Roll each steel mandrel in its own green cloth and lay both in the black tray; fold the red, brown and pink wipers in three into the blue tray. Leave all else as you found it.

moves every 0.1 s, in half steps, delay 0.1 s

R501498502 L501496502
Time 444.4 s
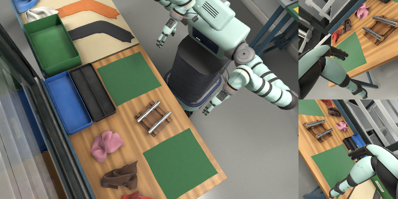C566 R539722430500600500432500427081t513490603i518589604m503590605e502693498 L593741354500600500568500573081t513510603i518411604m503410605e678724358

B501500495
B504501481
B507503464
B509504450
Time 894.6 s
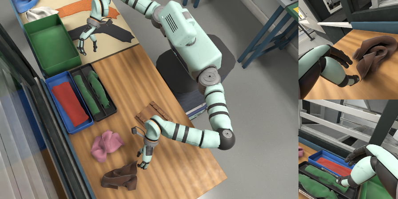C566 R448728411514583446419479446039t513514605i518565606m504565606e471724517 L511766293464593489483505598029t512481604i517440605m503440605e597723310

L493522497
L492520498
L493520500
L495520499
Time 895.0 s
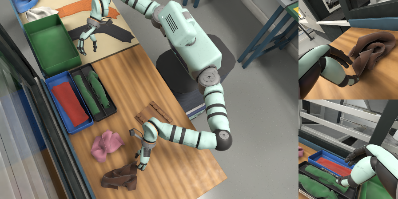C566 R448728411514583446419479446039t513514605i518565606m504565606e471724517 L508771292464593489483505598029t512481604i517440605m503440605e594725309

L495518499
L493514500
L495510499e486504499
L497506499e488502500
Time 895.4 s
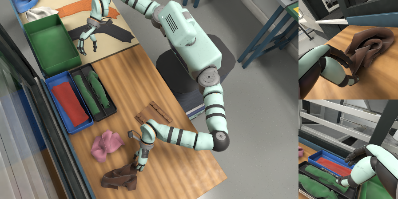C566 R448728411514583446419479446039t513514605i518565606m504565606e471724517 L507776292464593489483505598029t512481604i517440605m503440605e592727309

Le493502500
hold
hold
Lt500498501i500503500m500503500
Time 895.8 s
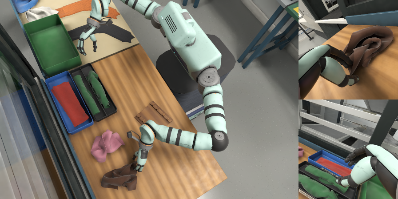C566 R448728411514583446419479446039t513514605i518565606m504565606e470724517 L506777291464593489483505598029t512481604i517440605m503440605e592727309

Lt500496501i500505500m500505500
Lt500496500i500505500m500505500
Lt500494500i500505500m500505500
Lt500495500i500505500m500505500
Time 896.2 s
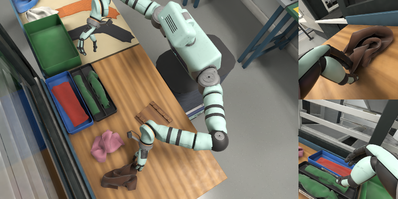C566 R448728411514583446419479446039t513514605i518565606m504565606e470724517 L506777291464593489483505598021t512478605i517445605m503445605e592727309

Lt500495500i500505500m500505500
Lt500495500i500505500m500505500
Lt500495500i500505500m500505500
Lt500495500i500506500m500506500
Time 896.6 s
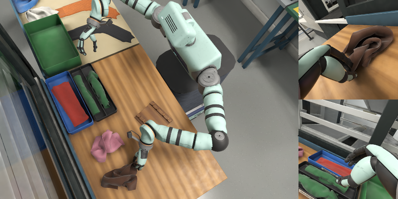C566 R448728411514583446419479446039t513514605i518565606m504565606e470724517 L506777291464593489483505598009t513472605i517451606m503451605e592727309

Lt500494500i500506500m500506500
Lt500494500i500506500m500506500
Lt500494500i500507499m500506500
Lt500492499i500507498m500506499
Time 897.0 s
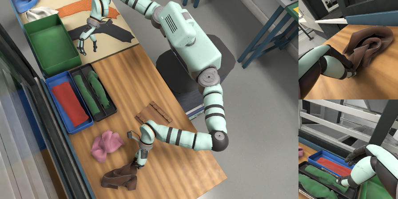C566 R448728411514583446419479446039t513514605i518565606m504565606e470724517 L506777291464593489483505598000t513468606i518456606m503457606e592727309

Lt501491497m500504498
Lt502483494i499511496m501506496
Lt502475490i497517493m501509495
Lt503472488i497518492m501509495
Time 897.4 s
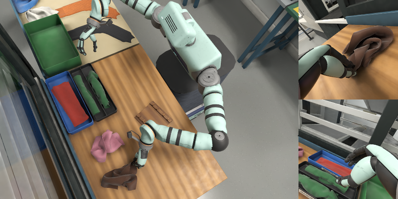C566 R448728411514583446419479446039t513514605i518565606m504565606e470724517 L506777291464593489483505598000t513468606i519457606m503459606e592727309

Lt502472488m502509495
hold
hold
hold
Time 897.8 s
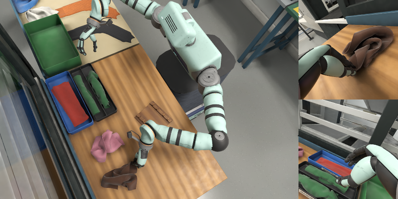C566 R448728411514583446419479446039t513514605i518565606m504565606e470724517 L506777291464593489483505598000t513466606i518458606m504462605e592727309

L503488501m500507496
L503476501499502498500
L504464500498506497500
L504454500496508498500
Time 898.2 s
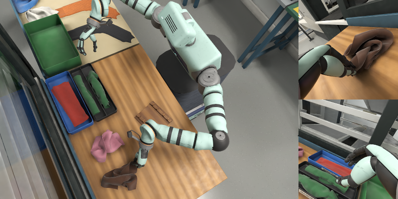C566 R448728411514583446419479446039t513514605i518565606m504565606e470724517 L506774291465593489484506599000t514466606i518457606m505462605e592726309

L504444500495508496500
L506436499494508494500
L506434499494510494500
L506434499494510494500m499503498
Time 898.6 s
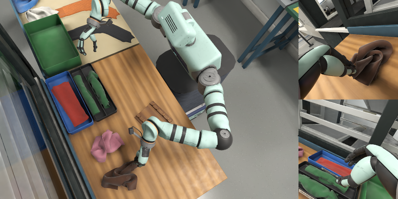C566 R448728411514583446419479446039t513514605i518565606m504565606e470724517 L507762291467594487491510599000t516464605i518458606m505465603e594723310

L508436498492510495500
L507434500492512495500
L508434502491512493500
L510434501491514493500
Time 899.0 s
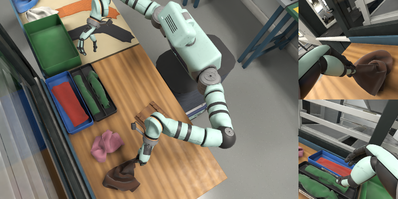C566 R448728411514583446419479446039t513514605i518565606m504565606e470724517 L509748290470594485500516599000t515464605i518457606m504467602e597720311

L511434503490514494500i498518491
L512434505490514494500
L514434503490514494500
L514434503490514494500
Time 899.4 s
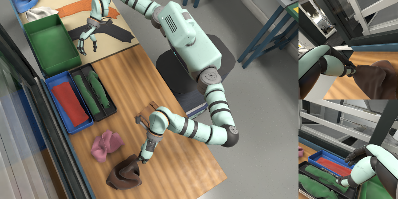C566 R448728411514583446419479446039t513514605i518565606m504565606e470724517 L511735290473594481512522597000t515463605i518457606m504467602e599717312

L515436505488516495500e506484506
L513436506488516495500
L513434506488516495500
L513436506488516495500
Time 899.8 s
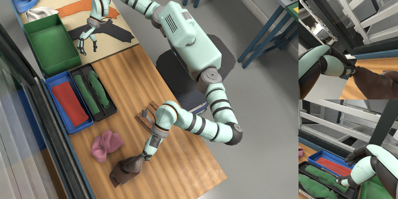C566 R448728411514583446419479446039t513514605i518565606m504565606e470724517 L514721291474594477524530592000t514463605i518457606m504466602e601714313

L513438506489514497500
L511438507487514498500
L509438511487516498500
L508438514490516499500
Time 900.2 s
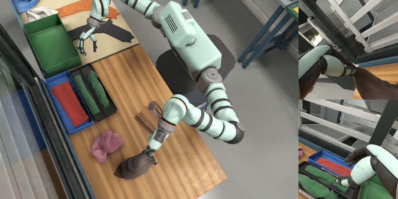C566 R448728411514583446419479446039t513514605i518565606m504565606e470724517 L516708292473592471535537586000t514463605i518457606m504466602e602712314

L504436519488516500500
L501434525488516500500
L498434532488516500500
L495436535488516500500
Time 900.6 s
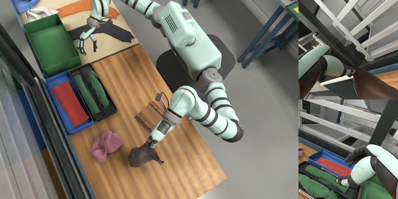C566 R448728411514583446419479446039t513514605i518565606m504565606e470724517 L516694296470590467546544577000t514463605i518458606m504466602e600709315

L493438539488516500500
L490440541488516503500
L488446542489516502500
L488454542489514502500e478480511
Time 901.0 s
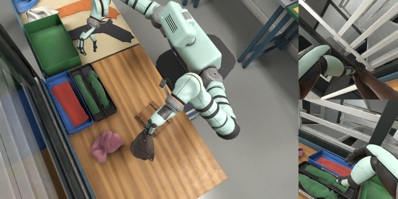C566 R448728411514583446419479446039t513514605i518565606m504565606e470724517 L514681304465586464554550567000t513463605i518458606m504466602e595705316

L485462541491514501500
L482468541492514502500
L481472539492512502500
L480476540494510501500
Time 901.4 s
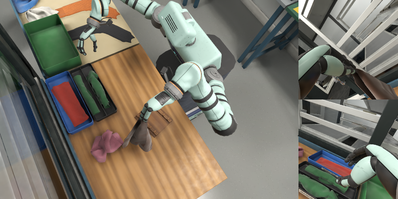C566 R448728411514583446419479446039t513514605i518565606m504565606e470724517 L510674313461584462560555558000t513463605i518458606m504466602e590701319

L478480546494510501500
L477480548495510503500
L476480549495510503500
L475482552494510501500
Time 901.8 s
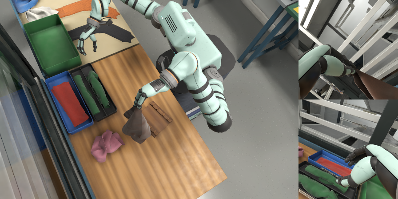C566 R448728411514583446419479446039t513514605i518565606m504565606e470724517 L504669323457582462564558551000t513463605i518458605m504466602e585698321

L473484556494510501500
L469486558497510502500
L468488561497508502500
L470490560497508502500
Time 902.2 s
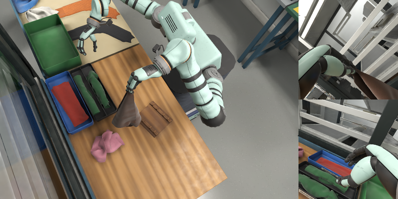C566 R448728411514583446419479446039t513514605i518565606m504565606e470724517 L497667335454580462567560544000t513463605i518458605m504465602e578694325

L473490556498508501500
L476494549498506501500
L481496539498504501500
L488496526
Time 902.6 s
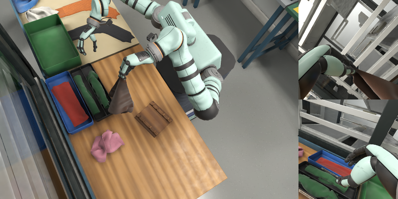C566 R448728412514583446419479446039t513514605i518565606m504565606e470724517 L491665346452579462568561540000t513463605i518458605m504465602e571691330

L495496512
L502498503498502501500
hold
hold
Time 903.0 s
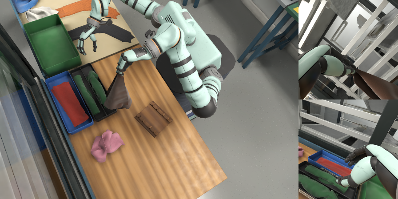C566 R448728412514583446419479446039t513514605i518565606m504565606e470724517 L489665349451579462569562539000t513463605i518458605m504465602e569690332

hold
hold
hold
hold
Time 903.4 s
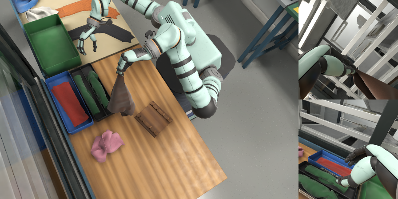C566 R448728412514583446419479446039t513514605i518565606m504565606e470724517 L489665349451578462569562539000t513463605i518458605m504465602e569690332

hold
hold
hold
hold
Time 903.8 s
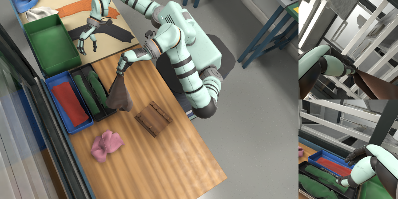C566 R448728412514583446419479446039t513514605i518565606m504565606e470724517 L489665349451578462569562539000t513463605i518458605m504465602e569690332

hold
hold
hold
hold
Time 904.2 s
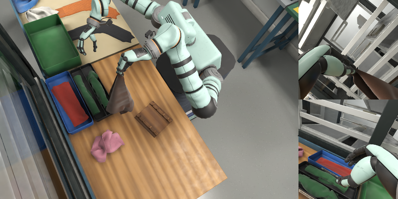C566 R448728412514583446419479446039t513514605i518565606m504565606e470724517 L489665349451578462569562539000t513463605i518458605m504465602e569690332

hold
hold
hold
hold
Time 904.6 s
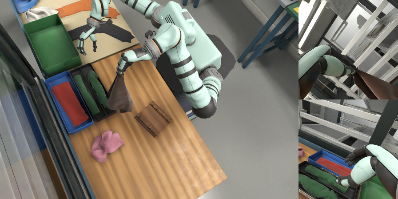C566 R448728412514583446419479446039t513514605i518565606m504565606e470724517 L489665349451578462569562539000t513463605i518458605m504465602e569690332

hold
hold
hold
hold
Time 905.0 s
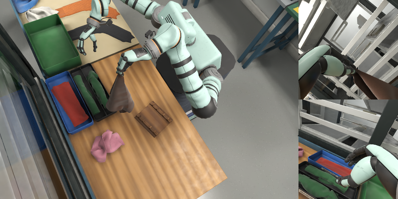C566 R448728412514583446419479446039t513514605i518565606m504565606e470724517 L489665349451578462569562539000t513463605i518458605m504465602e569690332

hold
hold
hold
hold
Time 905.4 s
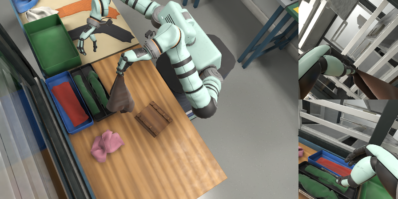C566 R448728412514583446419479446039t513514605i518565606m504565606e470724517 L489665349451578462569562539000t513463605i518458605m504465602e569690332

hold
hold
hold
hold
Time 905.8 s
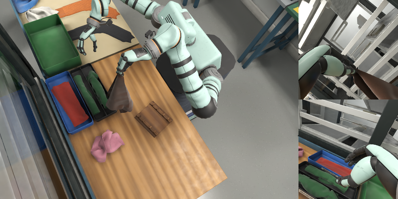C566 R448728412514583446419479446039t513514605i518565606m504565606e470724517 L489665349451578462569562539000t513463605i518458605m504465602e569690332

hold
hold
hold
hold
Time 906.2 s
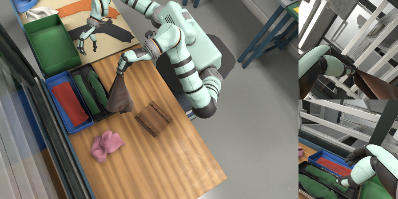C566 R448728412514583446419479446039t513514605i518565606m504565606e470724517 L489665349451578462569562539000t513463605i518458605m504465602e569690332

hold
hold
hold
hold
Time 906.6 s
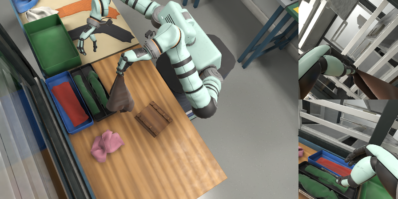C566 R448728412514583446419479446039t513514605i518565606m504565606e470724517 L489665349451578462569562539000t513463605i518458605m504465602e569690332

hold
hold
hold
hold
hold
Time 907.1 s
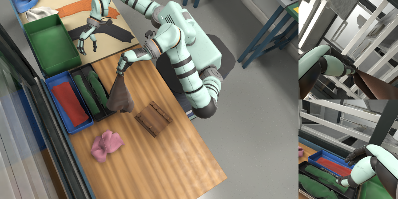C566 R448728412514583446419479446039t513514605i518565606m504565606e470724517 L489665349451578462569562539000t513463605i518458605m504465602e569690332

hold
hold
hold
hold
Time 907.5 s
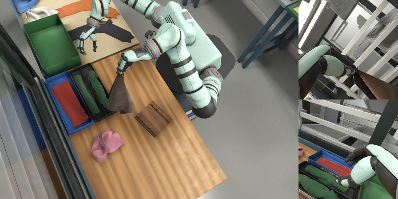C566 R448728412514583446419479446039t513514605i518565606m504565606e470724517 L489665349451578462569562539000t513463605i518458605m504465602e569690332

hold
hold
hold
hold
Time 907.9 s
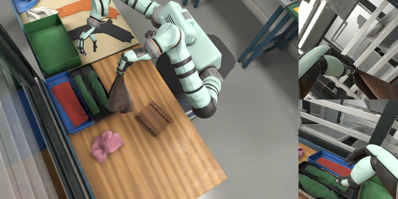C566 R448728412514583446419479446039t513514605i518565606m504565606e470724517 L489665349451578462569562539000t513463605i518458605m504465602e569690332

hold
hold
hold
hold
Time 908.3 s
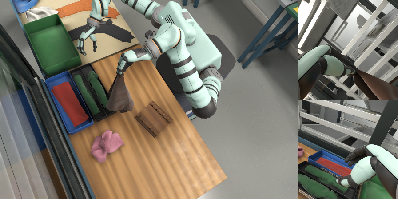C566 R448728412514583446419479446039t513514605i518565606m504565606e470724517 L489665349451578462569562539000t513463605i518458605m504465602e569690332

hold
hold
R503496498499498498500 L504498502500502500500
R505494497498496497500 L504498502500506500500
R508492493497496495500 L504496502500510500500
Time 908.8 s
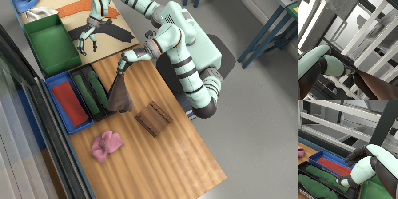C566 R448727411516582445419479445039t513514605i518565606m504565606e470724517 L490665349451579463569562538000t513463605i518458605m504465602e569690332

R510490489493494492500 L505496504500512500500
R511490487492492491500 L503498505500516500500
R511490487492490491500 L501498506500518500500
R511490487492490491500 L501496506500518500500
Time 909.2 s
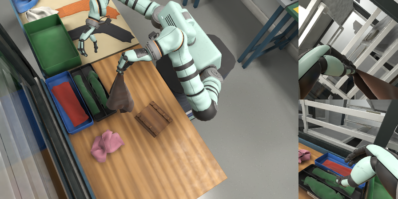C566 R450726409523579443421481442039t513514605i518565606m504565606e469725516 L489665350447579468573561531000t513463605i518458605m503465602e569692330

R511490487491490489500 L501498506500518500500
R513490487491490489500 L502498508501518502500
R513488487492492491500 L502498508502518499500
R511488487494492490500 L501496506500518500500
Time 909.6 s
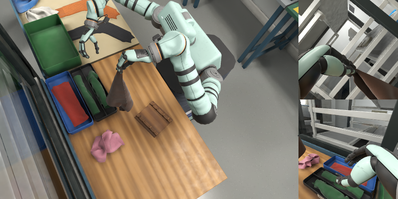C566 R452724406534573440424484437039t513514605i518565606m504565606e468727514 L489666352443579476576561521000t513463605i518458605m503465603e570695327

R512490486493490488500 L501496506500518500500
R512492486493490488500 L501498506500518500500
R511490487493492488500e494506485 L501496506501518502500
R512488486493492488500 L501498506500518500500
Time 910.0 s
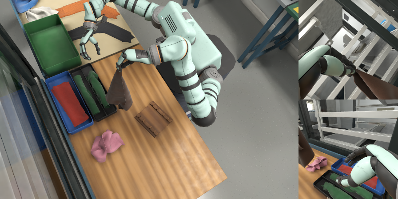C566 R454723402544566440427487433039t513514605i518565606m504565606e467729511 L488665353441579484578561510000t513463605i518458605m503465603e570697326

R512488486492492491500t500499500i500501500 L504496507500518500500
R512492486494492490500 L501498506500520500500
R512490486493490488500 L500498507500520500500
R511490487493490488500 L500498507500518500500
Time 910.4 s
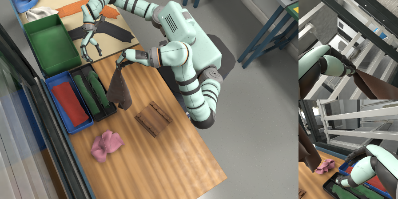C566 R457721399553559439430490429040t513513605i518566606m504565606e465730508 L488665355439579492579561499000t513463605i518458605m503465603e570699324

R512490486493492488500m500501500 L501496506500518500500
R512490486493492488500 L502496508501518502500
R512490486495492487500 L502498508501518502500
R512490486496492489500 L501496506500518500500
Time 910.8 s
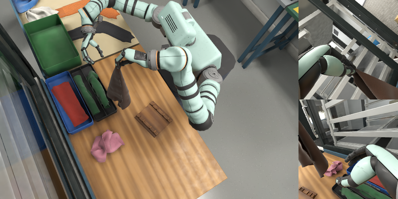C566 R459719396563551441435492425041t513513605i518566606m504566606e464733504 L488665357438579501578562488000t513462605i518458605m503465603e568702323

R512490486496492489500 L500496504500518500500
R513490487495492487500 L501496509500518500500
R512490488495492487500t500499500 L501498509500518500500
R511490487493492488500 L500498507500518500500
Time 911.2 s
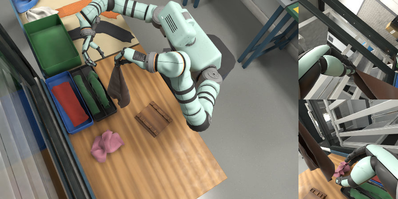C566 R462717393571542443439496421041t513513605i518566606m504566606e463735500 L488665358439579509576561478000t513462605i518458605m503465603e567704323

R512490486495494487500 L500498507500518500500
R514490485496494489500 L500496507501518502500
R512490486496492489500 L501496506501518502500
R512492488496494489500 L501498506500516500500
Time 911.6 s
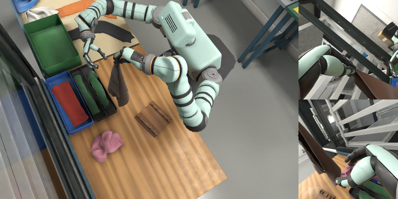C566 R464715389577533446443498418041t513512605i518566606m504566606e462737496 L487665360441578518572562468000t513462605i518458605m503465603e564706323

R510492489497496490500 L501498506500514500500
R509492492498496492500 L501496506500512500500
R507494496499496494500 L500496504500508500500
L502498503
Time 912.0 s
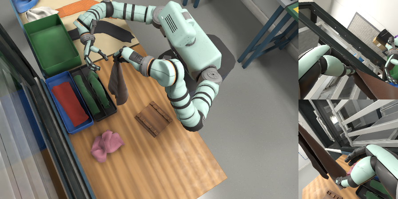C566 R466714387581527448446500416041t513512605i518566606m504566606e461739492 L487665361443578524568562461000t513462605i518458605m503464603e562707324

hold
hold
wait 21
R506498499500504500500
R509498499498506501500t500501500
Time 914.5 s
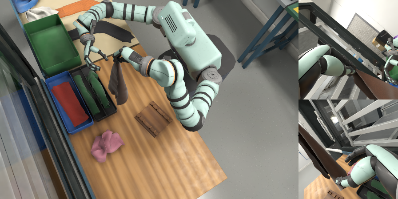C566 R466714387582526448447500416041t513512605i518566606m504566606e461739492 L487665361443579524568562460000t513462605i518458605m503464603e561707324

R512498500499510503500
R516498500501514502500i500499500m500499500
R522498498501516502500t500501500
R521498497501520502500t500502500i500498500m500498500
